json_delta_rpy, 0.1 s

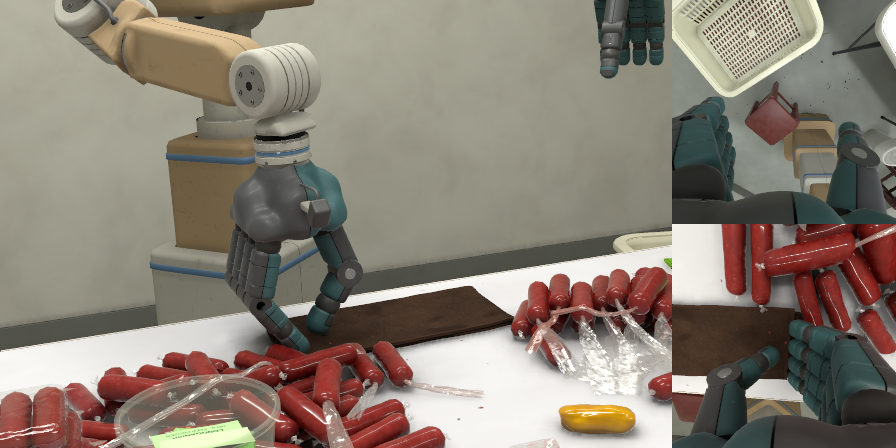R 466 -555 789, 2 2 -100, -67 -74 -3, 12, tips 0 -21 180, 43 18 183, 14 18 183, -14 18 183, -43 18 183. L 653 241 994, 0 0 -100, 0 -100 0, 156, tips 0 97 180, 43 -93 183, 14 -93 183, -14 -93 183, -43 -93 183. Camera 965 -1367 1157, -46 84 -27, 88 47 -5

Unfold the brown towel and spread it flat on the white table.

{"right": {"position": {"x": -0.2, "y": 0.1, "z": -0.4}, "grip": 0.09}}
